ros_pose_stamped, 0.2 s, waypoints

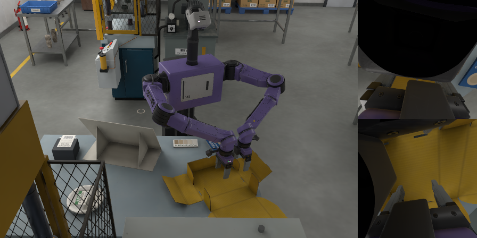R 496 -22 899, 0 -4 -100, 100 -2 1, 73. L 482 100 905, -1 0 -100, -100 2 1, 93. Base. Camera 1502 -723 2047, -75 34 -56, 40 92 1
right_pose: {position: {x: 0.4958, y: -0.0220, z: 0.8988}, orientation: {x: 0.715, y: 0.699, z: -0.014, w: 0.017}}
right_gripper: {position: 0.0733}
left_pose: {position: {x: 0.4818, y: 0.0999, z: 0.9052}, orientation: {x: 0.700, y: -0.714, z: -0.006, w: 0.003}}
left_gripper: {position: 0.0933}
base: {forward: 0.0000, left: 0.0000, turn_left: 0.000}

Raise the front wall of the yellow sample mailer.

right_pose: {position: {x: 0.4541, y: -0.0167, z: 0.9289}, orientation: {x: 0.715, y: 0.699, z: -0.003, w: 0.003}}
right_gripper: {position: 0.0499}
left_pose: {position: {x: 0.4800, y: 0.1006, z: 0.9008}, orientation: {x: 0.700, y: -0.714, z: -0.004, w: 0.000}}
left_gripper: {position: 0.0937}
base: {forward: -0.0001, left: 0.0000, turn_left: -0.001}
